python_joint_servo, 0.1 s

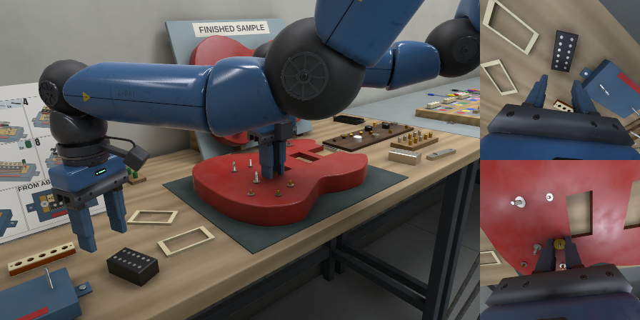R joints -34 23 71 0 -95 -136, 490 61 63, -1 0 -100, -18 -98 0, 21. L joints 24 24 68 0 -93 -9, 541 417 59, 0 0 -100, -24 97 0, 48. Torso joints 805. Base. Camera 58 587 340, 67 -66 -35, -72 -70 -5
right.servo_j([-0.590, 0.400, 1.247, 0.007, -1.650, -2.374])
right.gripper.move(0.021)
left.servo_j([0.411, 0.427, 1.195, 0.000, -1.624, -0.165])
left.gripper.move(0.048)
torso.move(0.805)
base.move(0.000, 0.000, 0.000)

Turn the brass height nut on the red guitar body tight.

right.servo_j([-0.589, 0.398, 1.249, 0.004, -1.649, -1.886])
right.gripper.move(0.014)
left.servo_j([0.410, 0.426, 1.197, 0.000, -1.625, -0.164])
